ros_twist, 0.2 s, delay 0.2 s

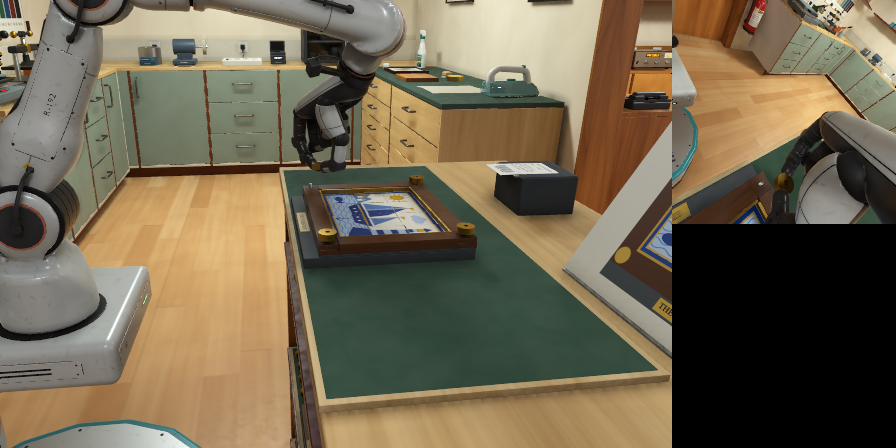R 528 139 73, 2 0 -100, -49 87 -1, 9, tips 25 44 154, 26 85 156, 9 64 89, -15 60 80, -31 59 73. Base. Camera 427 -855 346, 12 93 -36, 99 -13 1

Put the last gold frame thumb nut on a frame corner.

twist: {linear: {x: -0.018, y: -0.012, z: -0.020}, angular: {x: 0.01, y: 0.01, z: 0.00}}
gripper: {position: 0.000}
thumb: {thumb_x: 0.000, thumb_y: 0.000, thumb_z: 0.000}
index: {index_x: 0.000, index_y: 0.000, index_z: 0.000}
middle: {middle_x: 0.000, middle_y: 0.000, middle_z: 0.000}
ring: {ring_x: 0.000, ring_y: 0.000, ring_z: 0.000}
little: {little_x: 0.000, little_y: 0.000, little_z: 0.000}
cmd_vel: {linear: {x: 0.000, y: 0.000}, angular: {z: 0.00}}
